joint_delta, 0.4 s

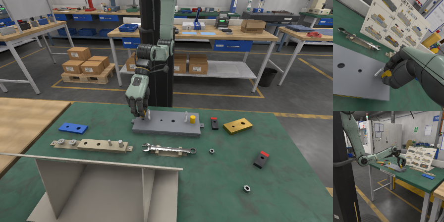R joints 39 5 104 -2 -69 6, 512 -328 917, 6 -1 -100, 72 -70 5, 16, tips 20 36 149, 31 70 150, 8 71 149, -13 52 67. Torso joints 754. Base. Camera 1065 -453 1367, -71 32 -62, 41 91 0

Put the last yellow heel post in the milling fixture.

R501494483501526501485t501510497i499493498m500498499r500500500
